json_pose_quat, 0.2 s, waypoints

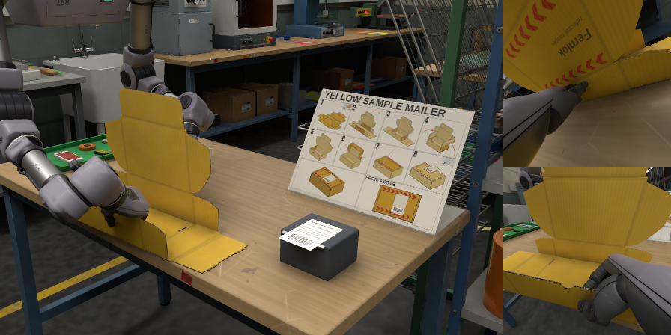R 369 -154 842, -53 2 -85, 2 100 0, 0, tips 15 35 123, 20 47 122, 5 49 123, -11 51 122, -29 52 110. L 283 94 832, 5 -8 -100, -55 83 -9, 30, tips 56 -104 74, 30 -144 96, 5 -153 102, -20 -145 97, -44 -122 86. Base. Camera 1286 -744 1342, -62 71 -33, 75 66 0
{"right": {"position": [0.369, -0.154, 0.842], "rotation": [0.277, -0.010, -0.961, -0.005], "gripper": 0.000, "thumb": [0.015, 0.035, 0.123], "index": [0.020, 0.047, 0.122], "middle": [0.005, 0.049, 0.123], "ring": [-0.011, 0.051, 0.122], "little": [-0.029, 0.052, 0.110]}, "left": {"position": [0.283, 0.094, 0.832], "rotation": [0.011, -0.285, 0.957, -0.043], "gripper": 0.030, "thumb": [0.056, -0.104, 0.074], "index": [0.030, -0.144, 0.096], "middle": [0.005, -0.153, 0.102], "ring": [-0.020, -0.145, 0.097], "little": [-0.044, -0.122, 0.086]}, "base": [0.000, 0.000, 0.000]}

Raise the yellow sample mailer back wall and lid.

{"right": {"rotation": [0.277, -0.013, -0.961, -0.005], "thumb": [0.019, 0.064, 0.111], "index": [0.019, 0.035, 0.117], "middle": [0.005, 0.041, 0.121], "ring": [-0.011, 0.046, 0.120], "little": [-0.029, 0.049, 0.109]}, "left": {"position": [0.275, 0.127, 0.835], "rotation": [0.009, -0.298, 0.954, -0.032], "gripper": 0.031, "index": [0.030, -0.146, 0.094], "middle": [0.005, -0.154, 0.102]}}
